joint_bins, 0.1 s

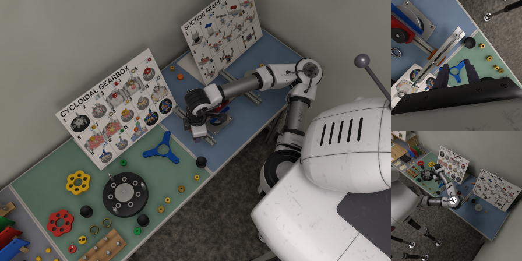R joints 67 100 -78 135 -75 91 12, 572 10 179, 1 0 -100, -84 55 -1, 37. Torso joints 682. Base. Camera 217 385 1227, 31 -33 -89, -71 -71 1

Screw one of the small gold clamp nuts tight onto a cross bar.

119 127 125 130 127 126 124 92 128 128 128 128
